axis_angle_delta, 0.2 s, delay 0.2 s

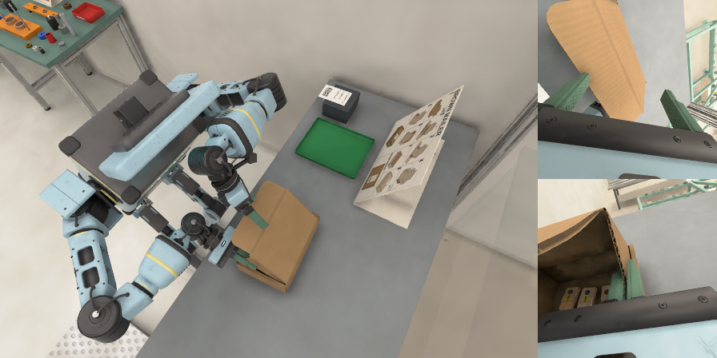R 571 -92 935, 94 10 -34, 10 -100 -3, 2. L 527 5 1069, 52 6 -85, 76 -49 42, 108. Base. Camera 814 -254 1864, -34 39 -86, 82 56 -7

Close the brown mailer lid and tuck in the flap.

right position: -1.1 -0.8 0.5; rotation: -0.15 0.97 0.18 2.7; gripper: 3.0
left position: 0.1 0.1 -0.2; rotation: -0.03 -0.99 -0.10 0.4; gripper: 10.8
base: 0.0 0.0 0.0
